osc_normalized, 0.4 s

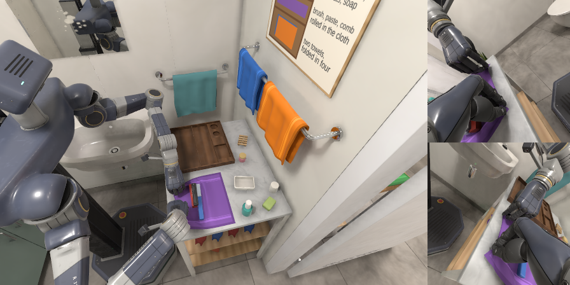R 348 -181 35, 0 0 -100, 0 100 0, 0, tips 14 42 125, 20 48 125, 4 49 126, -12 47 122, -28 49 110. L 349 -43 16, 0 0 -100, 0 100 0, 0, tips 15 -37 126, 22 -49 125, 4 -48 126, -13 -47 122, -27 -50 109. Base. Camera 428 -531 850, 15 66 -74, 97 -23 -1

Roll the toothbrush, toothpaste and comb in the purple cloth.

[0.000, 0.002, 0.001, 0.000, 0.000, 0.000, 0.99, 0.000, 0.000, 0.000, 0.000, 0.000, 0.000, 0.000, 0.000, 0.000, 0.000, 0.000, 0.000, 0.000, 0.000, 0.000, -0.004, -0.018, -0.002, 0.000, 0.000, 0.000, 1.00, 0.007, -0.060, -0.015, -0.006, 0.031, -0.013, -0.001, 0.014, -0.007, 0.000, 0.000, 0.000, 0.000, 0.000, 0.000, 0.000, 0.000, 0.000]
